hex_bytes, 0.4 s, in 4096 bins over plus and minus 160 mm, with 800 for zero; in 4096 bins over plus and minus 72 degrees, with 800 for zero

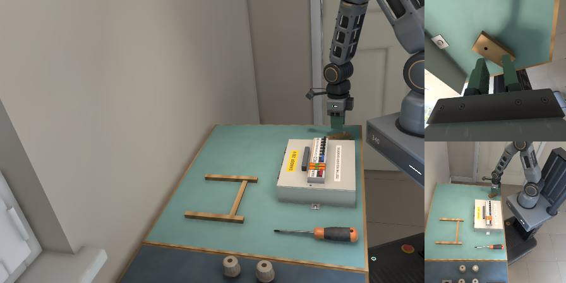R 339 638 1150, 0 100 -1, 47 1 88, 25. Base. Camera 703, -8 49 87, 99 16 0

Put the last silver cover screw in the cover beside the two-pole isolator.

7E085283B7FA804777BC7800800800
